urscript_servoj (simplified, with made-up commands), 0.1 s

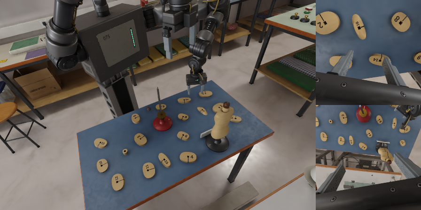R joints 150 -13 -144 73 -29 74 -170, 517 1 539, 1 0 -100, 0 100 0, 110. L joints 99 32 -123 120 -62 -7 -51, 423 239 126, 1 0 -100, -71 -71 -1, 66. Torso joints 763. Base. Camera 862 -410 809, -56 44 -71, 70 71 -11
right: servoj([2.6255, -0.2276, -2.5056, 1.2776, -0.5036, 1.2841, -2.9697])
right: rq_move(0)
left: servoj([1.7230, 0.5658, -2.1506, 2.1023, -1.0746, -0.1289, -0.8911])
left: rq_move(102)
set_torso([0.763])
set_base([0.000, 0.000, 0.0000])

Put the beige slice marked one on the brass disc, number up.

right: servoj([2.6401, -0.2195, -2.4923, 1.2999, -0.5079, 1.2748, -2.9632])
left: servoj([1.7275, 0.5685, -2.1501, 2.1218, -1.0775, -0.1372, -0.8759])
set_base([0.001, 0.000, -0.0004])
